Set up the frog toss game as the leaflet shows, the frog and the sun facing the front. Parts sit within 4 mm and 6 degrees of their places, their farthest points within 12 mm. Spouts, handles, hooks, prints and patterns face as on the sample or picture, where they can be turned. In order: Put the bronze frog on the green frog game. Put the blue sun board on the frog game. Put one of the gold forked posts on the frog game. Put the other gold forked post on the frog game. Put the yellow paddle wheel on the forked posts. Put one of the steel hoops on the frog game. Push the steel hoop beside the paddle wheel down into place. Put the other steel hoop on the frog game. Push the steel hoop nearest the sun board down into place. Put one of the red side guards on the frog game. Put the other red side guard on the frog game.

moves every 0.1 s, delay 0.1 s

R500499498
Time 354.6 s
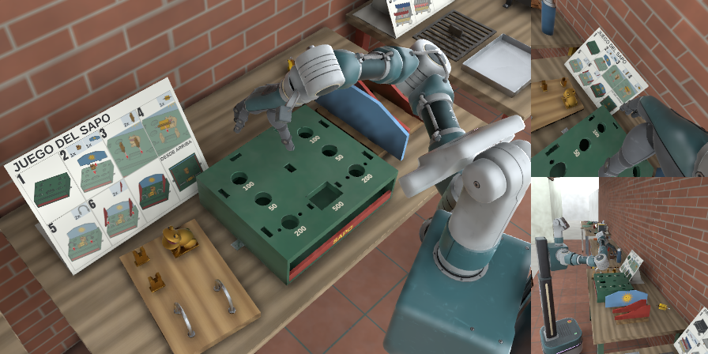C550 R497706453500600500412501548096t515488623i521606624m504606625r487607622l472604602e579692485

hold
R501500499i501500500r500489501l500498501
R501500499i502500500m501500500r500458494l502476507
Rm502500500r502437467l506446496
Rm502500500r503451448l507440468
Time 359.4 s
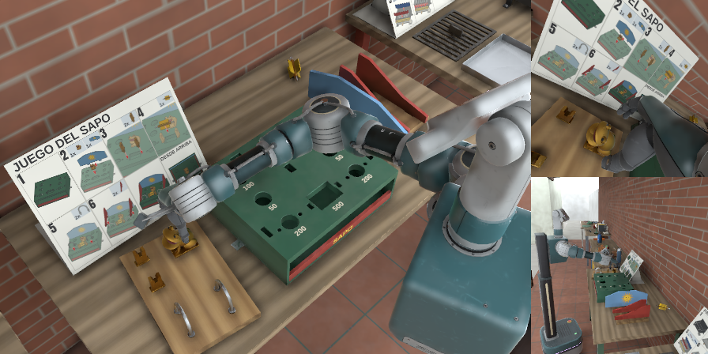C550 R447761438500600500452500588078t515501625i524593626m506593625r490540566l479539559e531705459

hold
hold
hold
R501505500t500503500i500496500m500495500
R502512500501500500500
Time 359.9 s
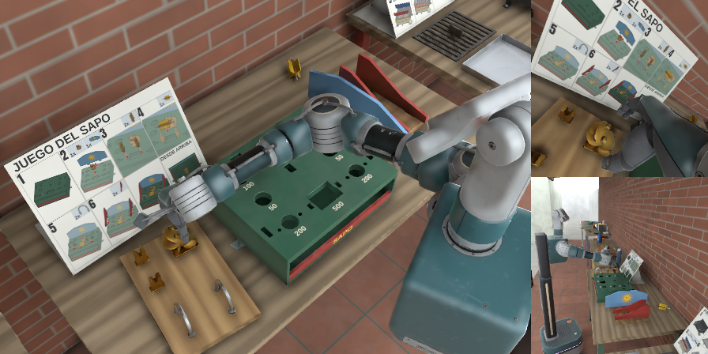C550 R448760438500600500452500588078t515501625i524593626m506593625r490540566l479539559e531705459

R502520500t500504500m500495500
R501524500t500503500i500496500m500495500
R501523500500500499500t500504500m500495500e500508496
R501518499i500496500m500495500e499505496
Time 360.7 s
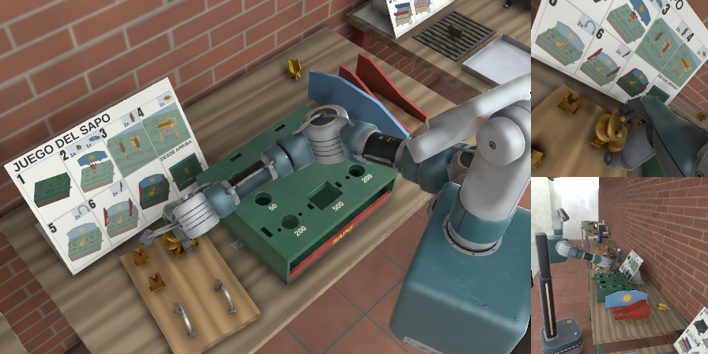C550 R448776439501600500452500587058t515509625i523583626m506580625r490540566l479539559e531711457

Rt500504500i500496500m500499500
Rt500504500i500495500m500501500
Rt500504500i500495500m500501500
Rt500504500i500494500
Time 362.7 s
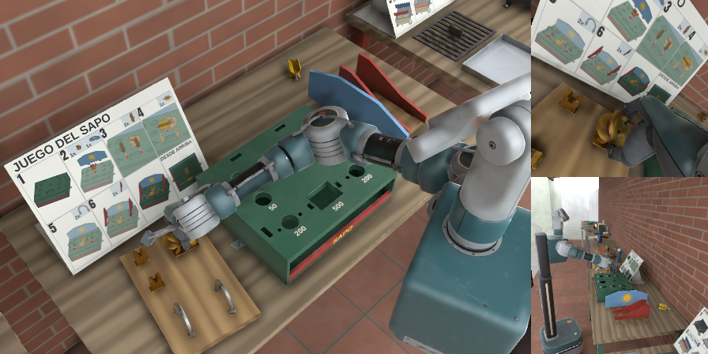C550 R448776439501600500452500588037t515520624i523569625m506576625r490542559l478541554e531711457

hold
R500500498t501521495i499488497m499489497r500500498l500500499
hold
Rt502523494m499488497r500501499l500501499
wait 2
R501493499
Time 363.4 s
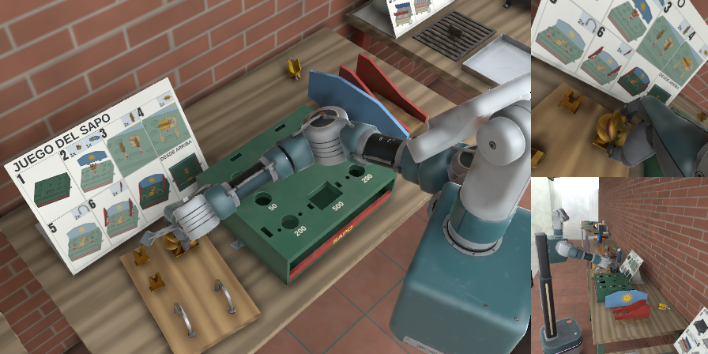C550 R448776438501600500452500588037t515520624i524568626m506576625r490543557l478542552e531711456

R501485499
R500473499t501524494i499487497r500500499l500500499
R501463499t502528492i498486496m500486496
R504452501501498501500t502531491i498484495m500485496e502477512
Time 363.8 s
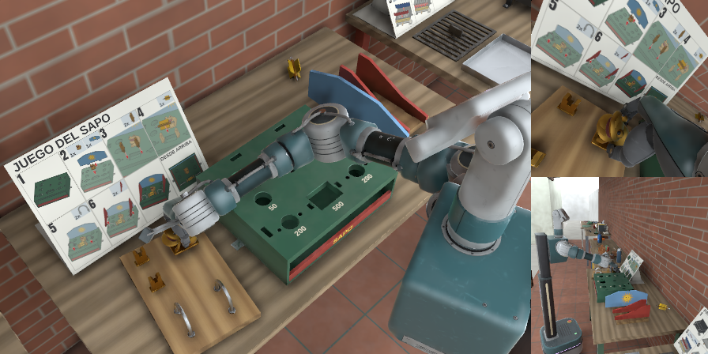C550 R448769438501600500452500588037t515520624i524568626m506576625r490543556l478542551e532708459

R508448503501494500500t502532490m500485495e506473516
R514452508501489500500m499485495e516475522
R521462512500485500500e527481527
R525476514500482500500e534487528
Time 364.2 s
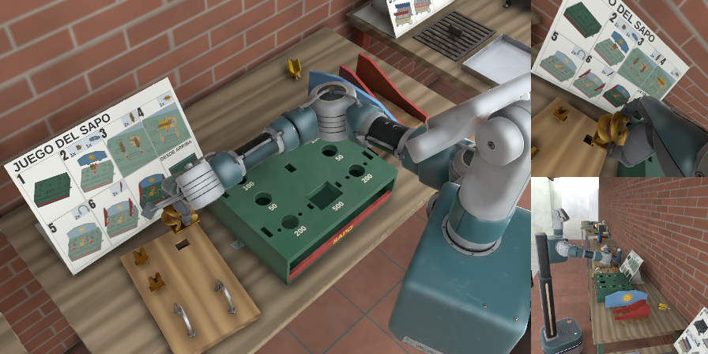C550 R453749441500600502442499581036t515521624i524568626m506575625r490543556l478542551e539697468

R525488514501481500500e536492525
R524494514501481500500e537494522
R524496514501481500500e539495520
R525497514501481500500e541495518
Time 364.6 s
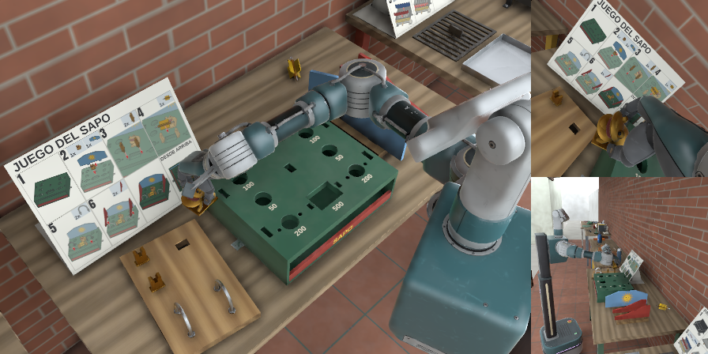C550 R464744448500600502421498562036t515521624i523568626m506575625r490543556l478542551e555694478

R526497514500482500500e541495515
R525496514500482499500e541494513
R525496514501481500500e540493510
R525496514501481500500
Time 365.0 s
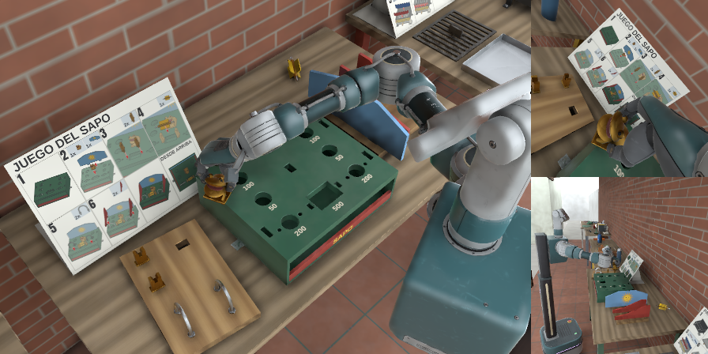C550 R475743454500600503407499537036t515521624i523568626m506575625r490543556l478542551e573692484

R525497514501481500500
R524497514500481500500
R525497514500481500500
R525496514501481500500
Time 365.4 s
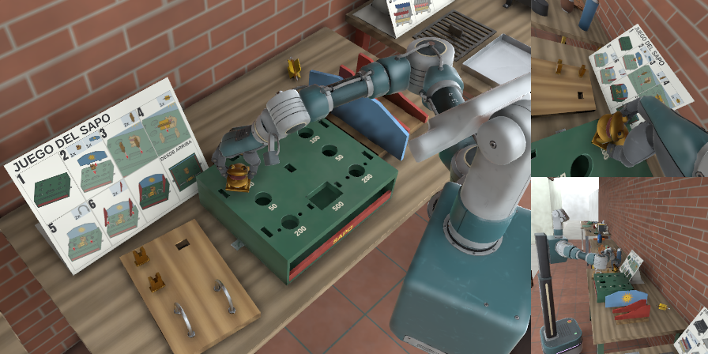C550 R485743461498600503400498509036t515521624i523568626m506575625r490543556l478542551e590689485

R525496514501481500500
R525496514501481500500
R525497514501481499500
R525497514501481499500
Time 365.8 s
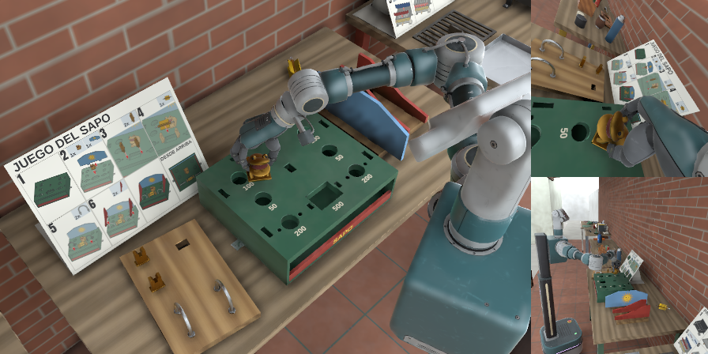C550 R496742468497600504402498481036t515521624i523568626m506575625r490543556l478542551e602687484

R525497513501481500500
R525496514501481500500
R525497513500481500500
R521502511500483500500
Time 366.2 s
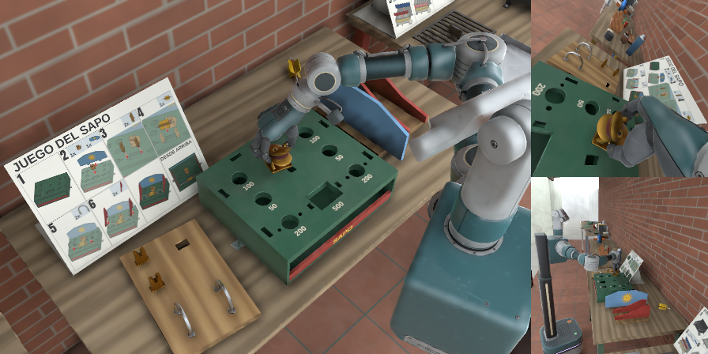C550 R507741474497600504411499455036t515521624i523568626m506575625r490543556l478542551e610686483

R516507508501487500500
R510512504501493499500
R504512501
R501507499
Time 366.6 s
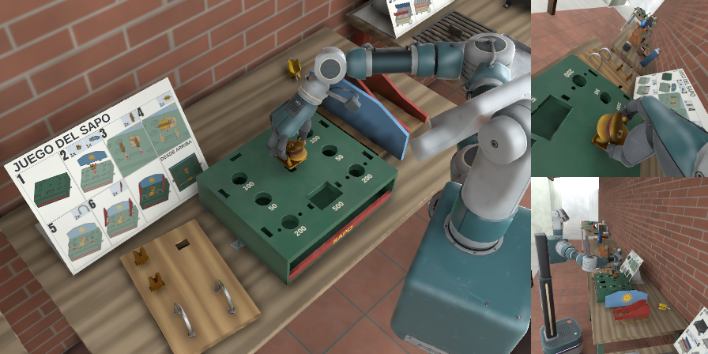C550 R513746478496600504419499441036t515521624i523568626m506575625r490543556l478542551e612686482

hold
R500498498500499500500
hold
hold
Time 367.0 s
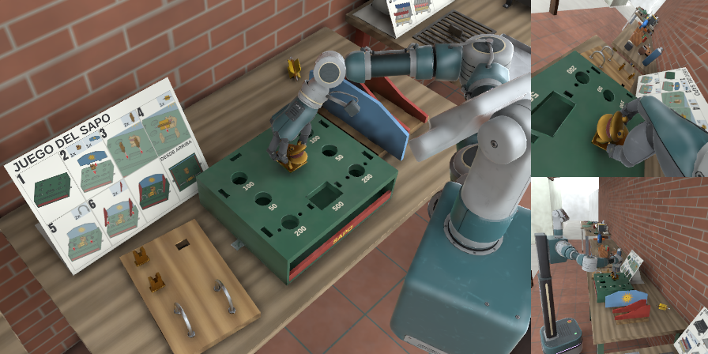C550 R513747478496600504420499441036t515521624i523568626m506575625r490543556l478542551e612687482

hold
R500498497500498498500
R500500497500497496500
R499502497
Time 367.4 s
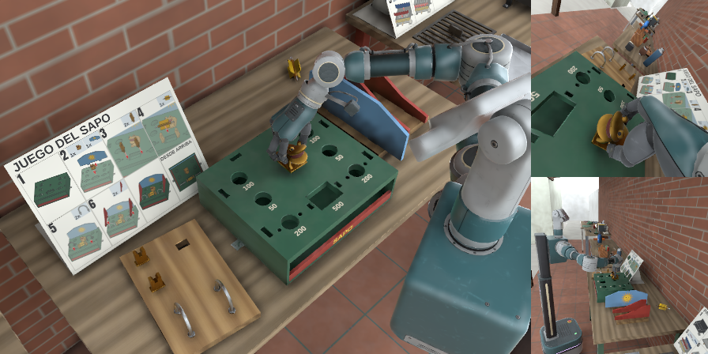C550 R513747478498600503421501439036t515521624i523568626m506575625r490543556l478542551e610687483

R500503498501499499500
R501503498
R501503498
R500503499
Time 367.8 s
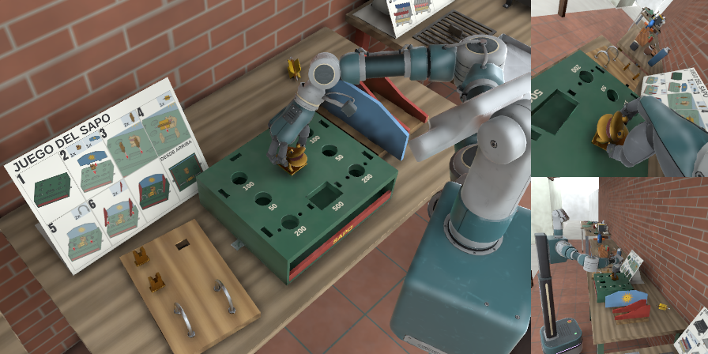C550 R513750477500600504422503438036t515521624i523568626m506575625r490543556l478542551e609687483

R500503499
R500503498
R501503498
R501503498
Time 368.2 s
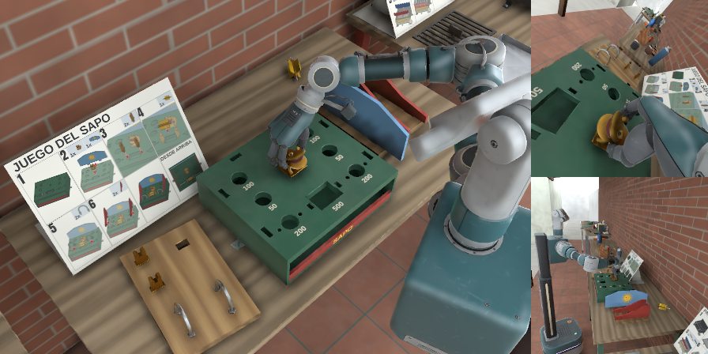C550 R513752477500600504422503438036t515521624i523568626m506575625r490543556l478542551e609688483

R500504499e497497501
R500504499e497497501
R500503499e499501500
Re499503500
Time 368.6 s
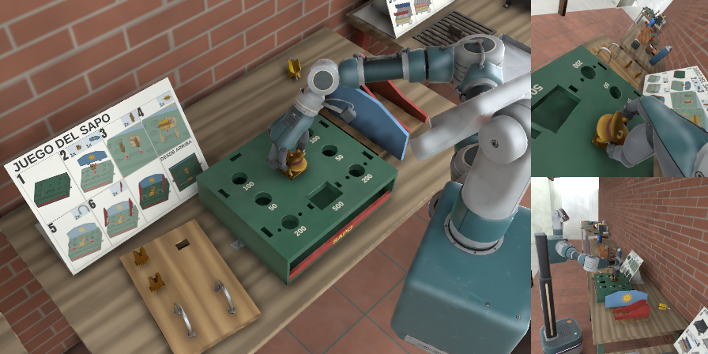C550 R513754478500600504422502438036t515520624i523567625m506575625r490543556l478542551e608687483

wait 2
R501504498t501517496i499492498m500492498
R501503498t499500500i500500501m500499500
Rt500499500i500501500m500501500
Rt500499500i500502500m500502500
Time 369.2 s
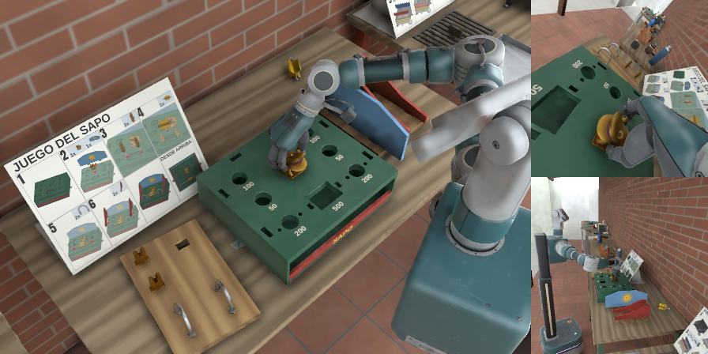C550 R513754477500600504422502438039t515518625i523568626m506576625r490543556l478542551e608688483

Rt500499500i500503500m500503500
Rt500499500i500503500m500503500
R501501499t500493499i500513499m500509500r500500503l500499503
Rt499489499i500515499m500512500r500499504
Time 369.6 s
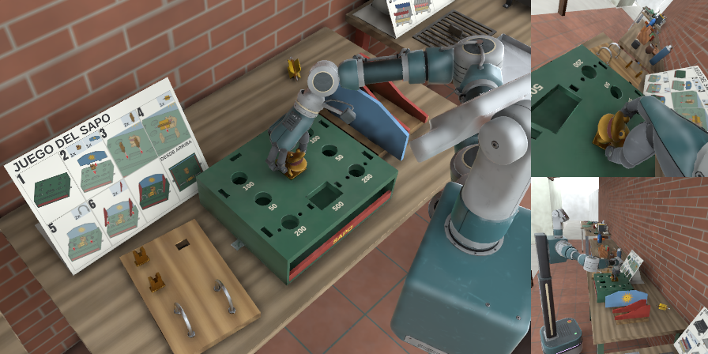C550 R513755477500600504422503438048t516515624i523574625m506581625r490543557l478541551e608688483

Rt499491500i500511500m500508501r500498507l501498506
Rt500497500m500502500l500499503
Rt500501500m500498500r500500503l500500503
Rt500502500m500497500r500500502l500500502
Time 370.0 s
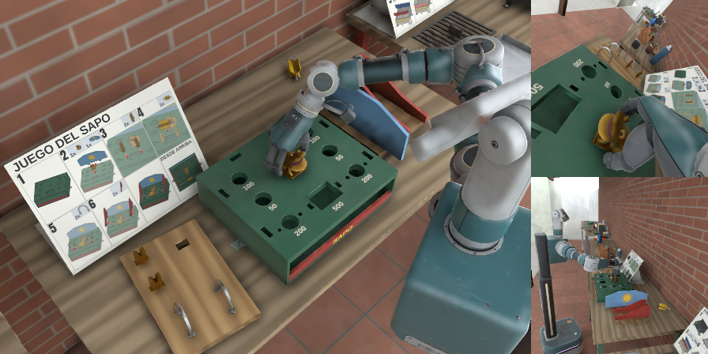C550 R513755477500600504422503438065t515507624i524585625m506588625r490541563l478540557e608688483

R500495499t500507500i500494500m500495500r500500503l501499503
R500486498t500512500i500489500m500491500
R501474499t500502500i501500500m500499500
R503463501t501509500i500497500m500495500r500500499l500500499
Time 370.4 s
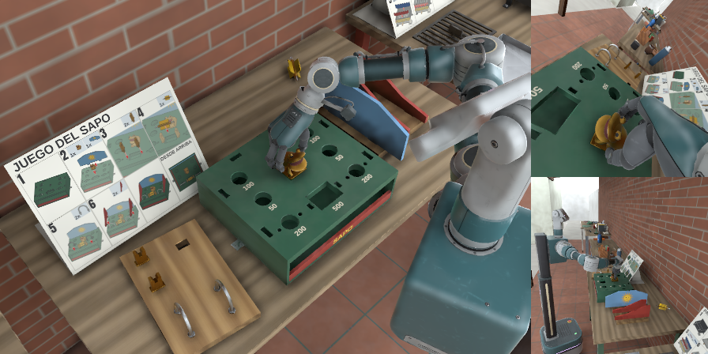C550 R513749478500600504422503438049t515516624i524578626m506581625r490541566l479539559e609687483

R508458507t500500501i500497500m500498500r500499500l501500500
R515459516499499500500t500503500i500495500m500495500l500500501
R522469526t500501500i500497500m500495500l500500501
R527483533t500511498i499495499m500495499r500500499l500500499
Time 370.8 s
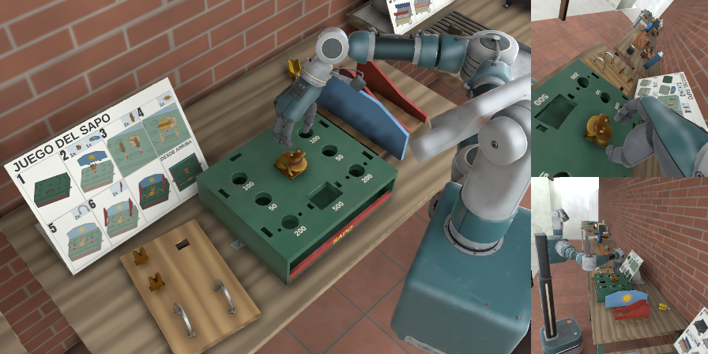C550 R519732485500600503422502437043t515518624i524575626m506577625r490540566l479539560e614684482

R531495537499499499500t500501500i500499500m500499500r500501500l500500499
R532502538m500500501l501500500
R532505538500499500500m500500501l500500501
R532506537500499500500
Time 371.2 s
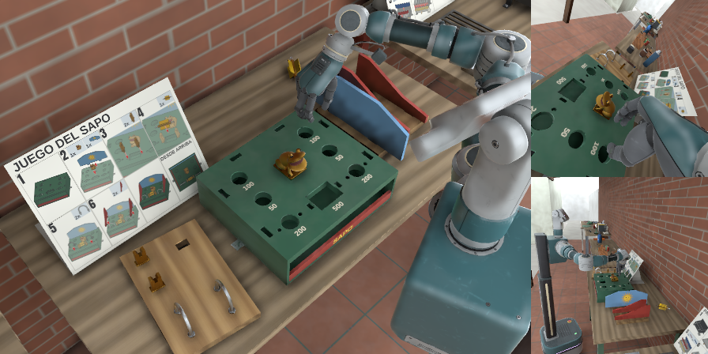C550 R533732502500600502423501436039t515520624i524574626m506575626r490541566l479539559e620683480

R532506537499498499500
R532506538
R531506538500499500500
R531506537500499500500
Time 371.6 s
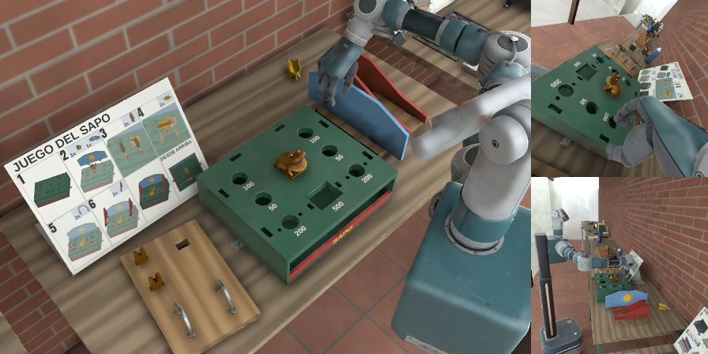C550 R547735519500600501424501435040t515520624i524574626m506574626r490541566l479539560e620683480

R530507536
R529510534500499499500e481503507
R522513525e481503507
R512516512e486504505
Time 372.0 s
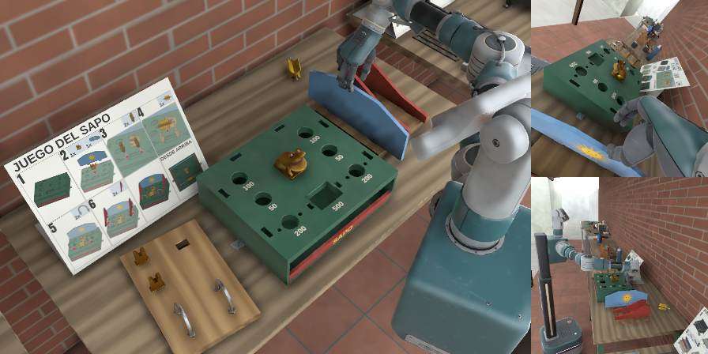C550 R559740533500600500425500434040t515519624i524574626m506574626r490541566l479539560e613684482

R504513503
R501506499500500500500
hold
hold
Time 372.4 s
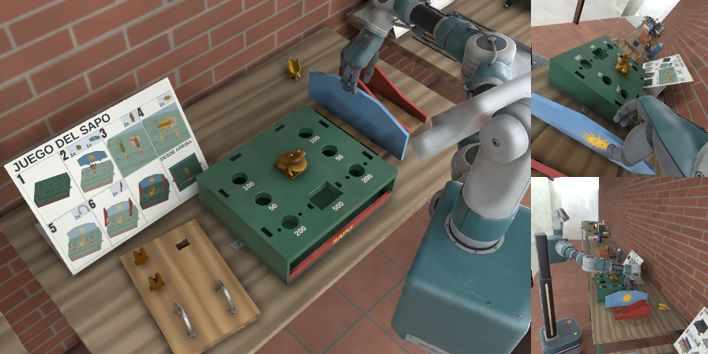C550 R560744534501600500425500434040t515519624i524574626m506574626r490541566l479539560e612685482

hold
hold
hold
R500498498
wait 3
R500506498t500506500i500494500m500494500
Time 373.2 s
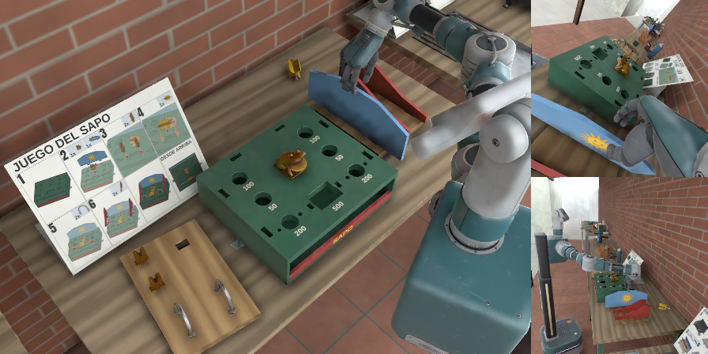C550 R560743534501600500425500434040t515519624i524574626m506574626r490541566l479539560e612685482

R500514498501500500500
R501518498t500505500i500494500m500494500
R501519498t500504500i500494500m500494500
R501517498t500504500i500494500m500494500
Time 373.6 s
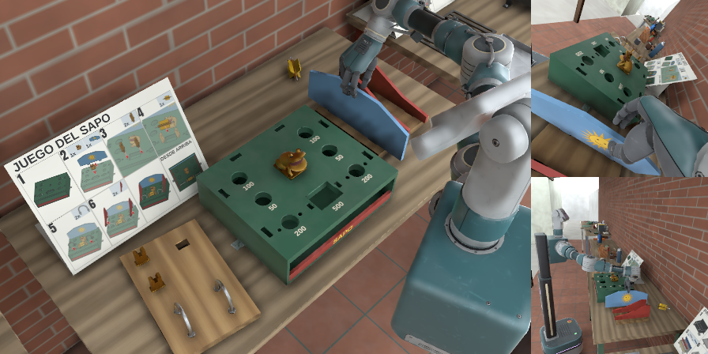C550 R560749534501600500425501434027t515525624i524567626m506568626r490541566l479539560e611687482

R501514498t500504500i500494500m500494500
R501507498t500505500i500494500m500494500
R500501498t500505500i500494500m500494500
Rt500505500i500494500m500494500
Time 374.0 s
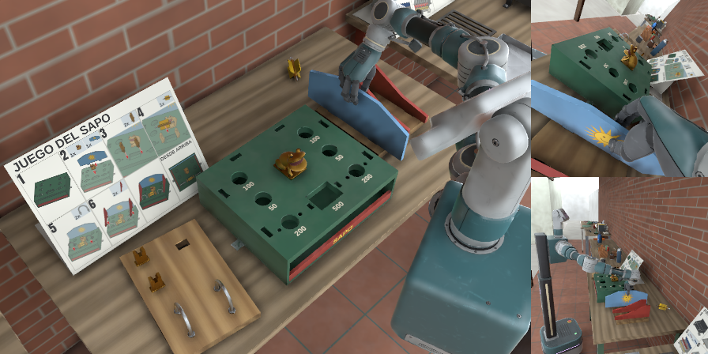C550 R560755534501600500425501434014t515531625i524559626m506560626r490541566l479539560e610688483

R500499498t500505500i500493500m500494500
Rt500503500i500494500m500494500
Rt500507498i499496498m500497498l500500499
Rt501517494i498493496m499494496r500500497l500500498
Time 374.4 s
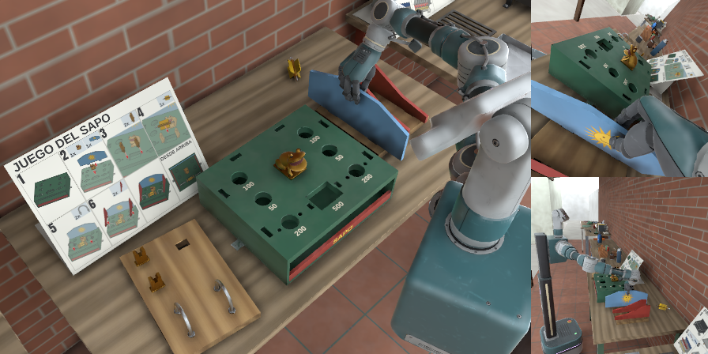C550 R560754534501600501425501434007t515532625i525554627m506554627r490541566l479539560e610688483

Rt503526489i497489494m499490493l501500497
Rt503526489i497487494m499489493r500500497
Rt503526489i496486494m499487493r500500497l501501497
hold
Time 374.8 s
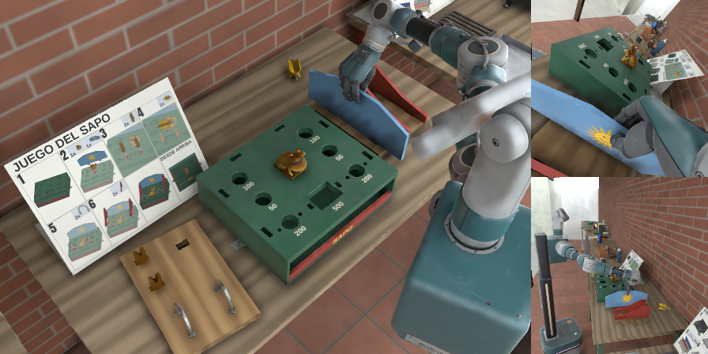C550 R560755534501600500425501434004t515535624i525554626m506555625r491541563l479539557e610688483

Rr499500497l500500498
Rr499500497l500500498
hold
Rt503525490r500501498l501498500
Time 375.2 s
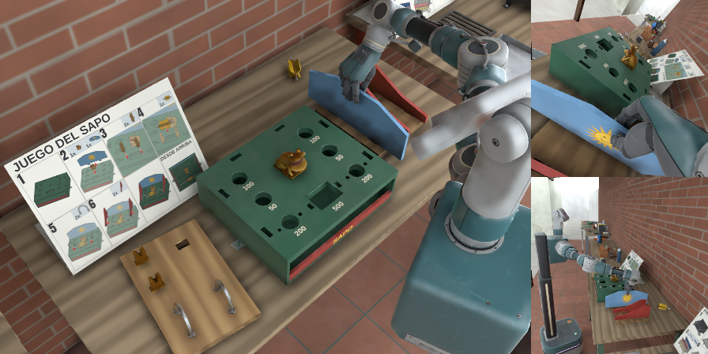C550 R560755534501600500425501434004t515535624i524555626m505555625r490540559l479540553e610688483

hold
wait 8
R500491498
R500483498
R501474498
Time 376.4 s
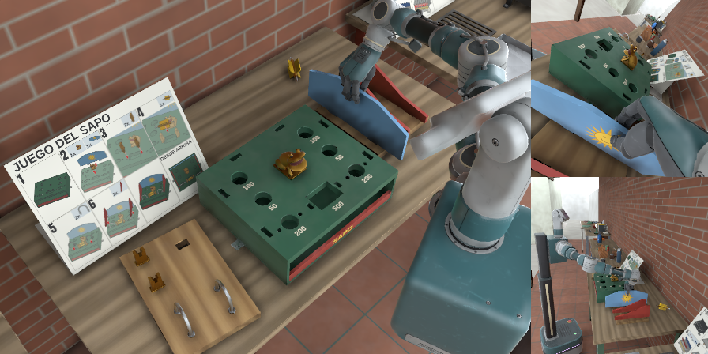C550 R560753534501600500425501434004t515535624i524555626m505555625r490541558l479538554e611687482

R501466498
R500457498
R500449498
R499445497500501499500
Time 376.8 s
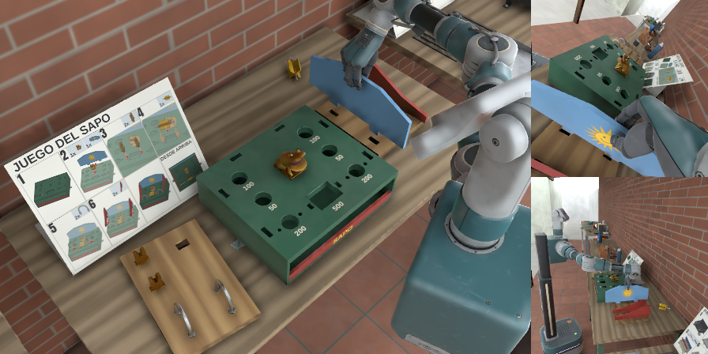C550 R560737534501600500425501434004t515535624i524555626m505554625r490541558l479538554e613684482

R496446495500503499500
R489449492500507500500
R482455488500511500500
R477468485500515500500
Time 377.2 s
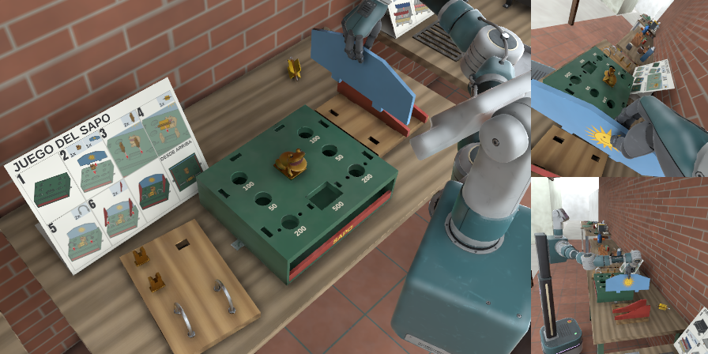C550 R556715533501600500420501440004t515535624i524555626m505555625r490541558l479538554e613681482

R475482484500518501500
R474493484500519501500
R473497484500519501500
R473499484500519500500
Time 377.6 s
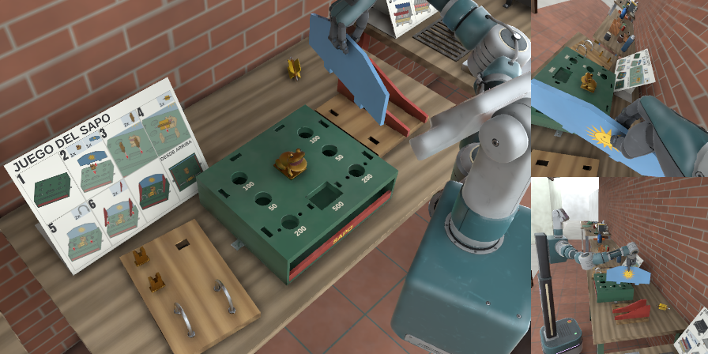C550 R545709527501600500407501463004t515535624i524555626m505554625r490541558l479538554e618680480

R473499484500519500500
R474499483500519501500
R474498483500518501500
R474498484500518501500
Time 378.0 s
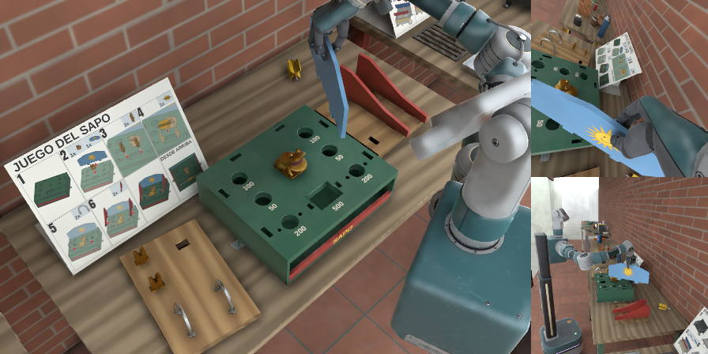C550 R533709520501600500400501490004t515535624i524555626m505554625r490541558l479538554e620680480

R473499484500519501500
R473499484500519500500
R473498484500519500500
R473498484501519501500
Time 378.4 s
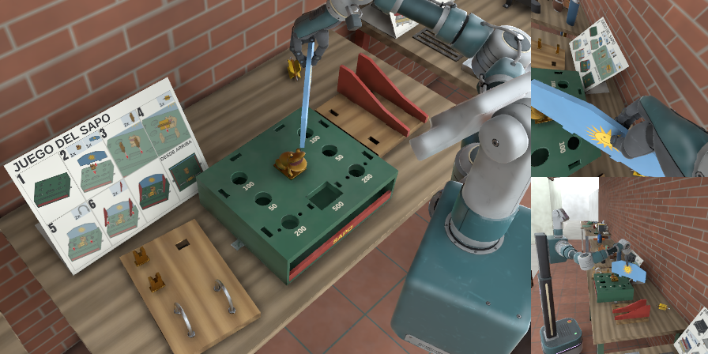C550 R521709514500600501402500518004t515535624i524555626m505554625r490541558l479538554e616681481

R474498484501519501500
R474498484500519500500
R473499484500519500500
R473499484500519500500
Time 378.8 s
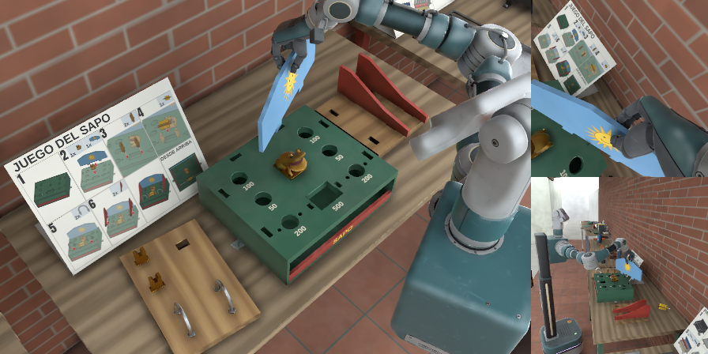C550 R509709508500600501411500545004t515535624i524555626m505554625r490541558l479538554e607681484

R474500484500519501500
R474507483500518501500
R476516484500517500500
R483526489500513500500
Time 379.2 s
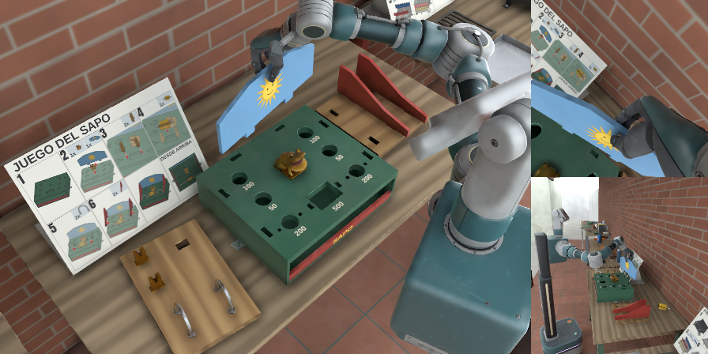C550 R497712502500600501426499567004t515535624i524555626m505554625r490541558l479538554e594683485

R491532494500507500500
R497527497500503500500e501491501
R500517498
R501506499
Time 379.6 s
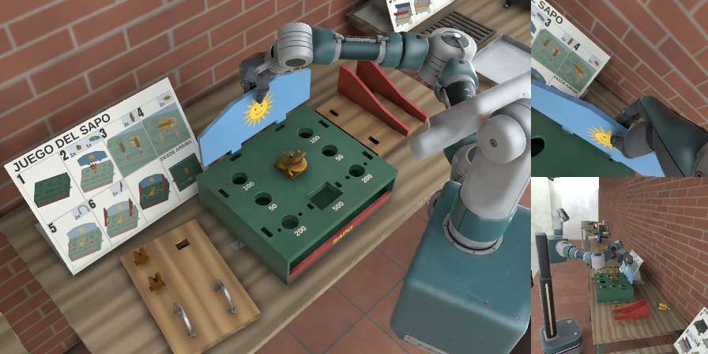C550 R493724500500600501433499574004t515535624i524555626m505554625r490541558l479538554e593682486

hold
hold
hold
hold
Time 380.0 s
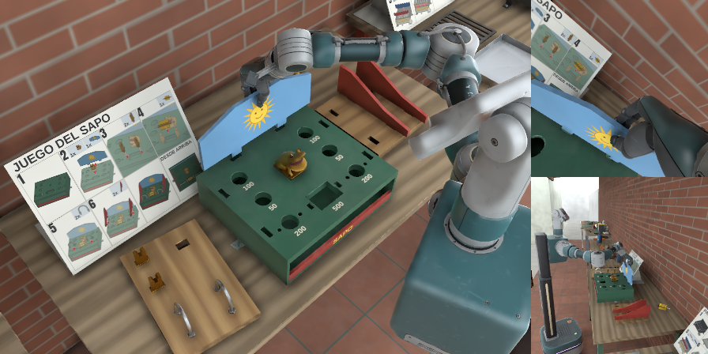C550 R493725500500600501433499574004t515535624i524555626m505554625r490541558l479538554e593682486

R500499498500499501500
R500501498499498501500
R501503499
R501503499
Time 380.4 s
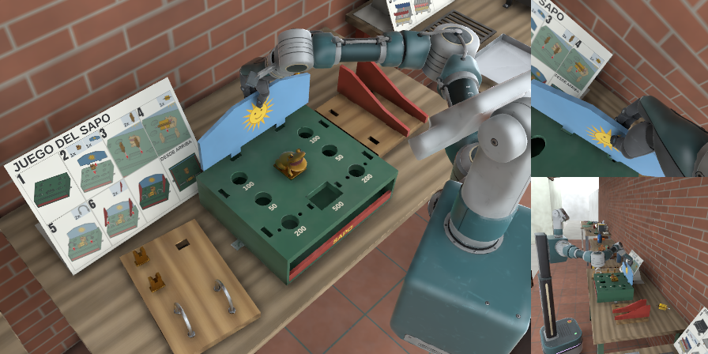C550 R493726500499600500432499573004t515535624i524555626m505554625r490541558l479538554e594683486

R500503498
R500504498
R500504498
R501504499
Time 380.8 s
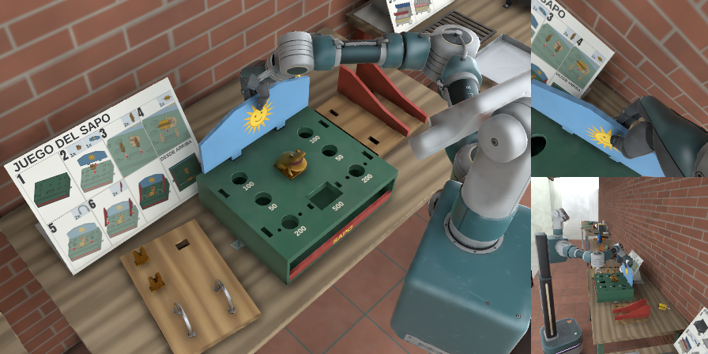C550 R493728500499600500432499573004t515535624i524555626m505554625r490541558l479538554e594683486

R501504499
R501504498
R500505498
R500506498
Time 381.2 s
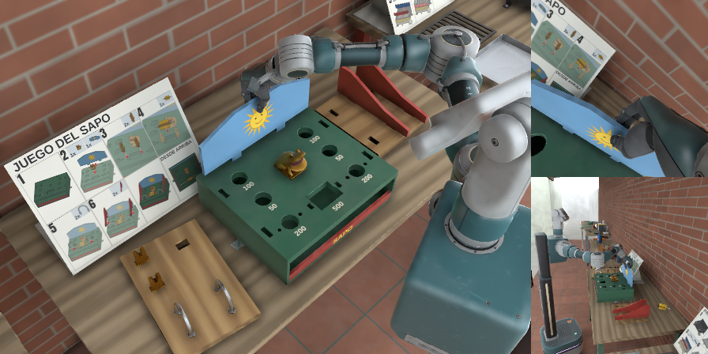C550 R493730500499600500432499573004t515535624i524555626m505554625r490541558l479538554e594684486

R500506498
R500507498
R500507498
R500506498
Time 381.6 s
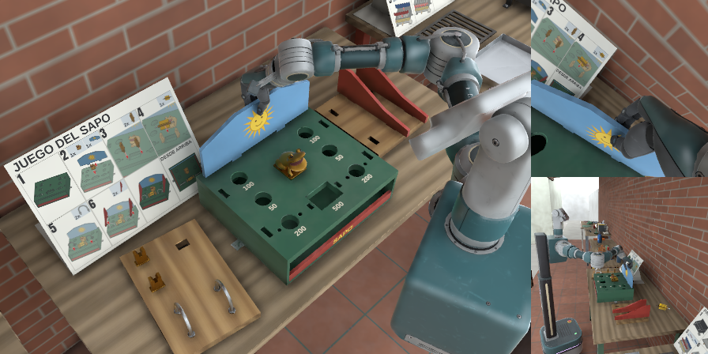C550 R493732500499600500432499573004t515535624i523555626m505554625r490541558l479538554e594685485

R500504498
hold
R501503498
hold
Rt502519493i498489496m500490495
Rt501507498i499496499m500497499
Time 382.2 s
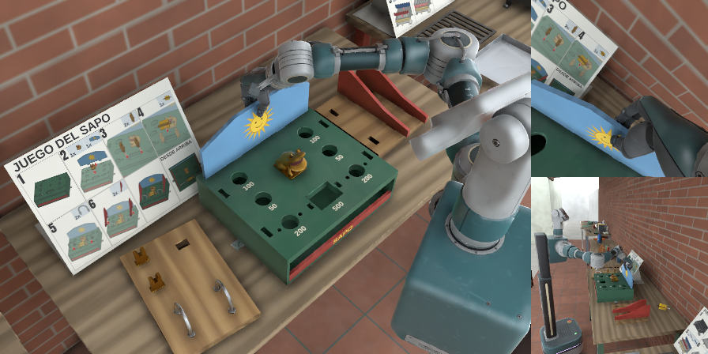C550 R493733500499600501432499573005t515535624i524555626m505555625r490541558l479538554e594685486

R500502498t500499500i500501500m500501500
Rt500499500i500501500m500501500
Rt500499500i500502500m500502500
Rt500499500i500502500m500502500
Rt500495500i500507500m500506500r500500501l500500501
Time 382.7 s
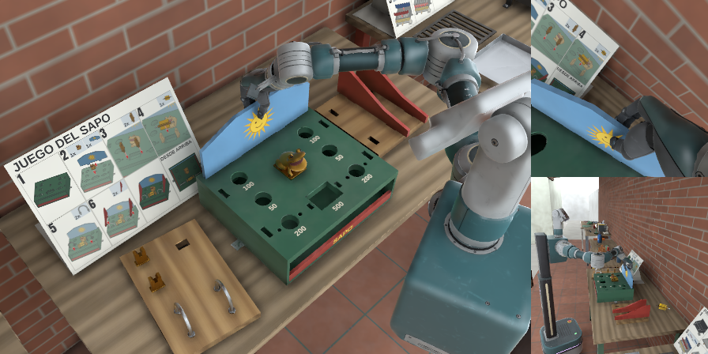C550 R493734500499600500432499573010t514532624i524557626m505557625r490541558l479538554e593685485

Rt501492500i500509500m500509500r500500503l500501503
Rt501495500r500500504l500500503
R501499499t500499500m501504500r500500504
Rt500501500l500500502
